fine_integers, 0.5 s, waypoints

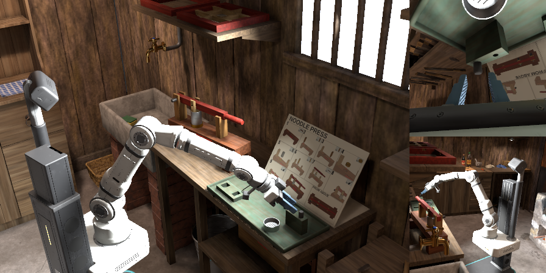R 387 -652 120, 44 -57 -69, 79 61 0, 36. Camera -791 -1380 1129, 64 61 -47, 67 -74 -5
38717,-65161,12040,10558,21373,-4470,3630

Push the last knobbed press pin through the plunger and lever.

40650,-67576,8992,10543,21375,-4484,3030
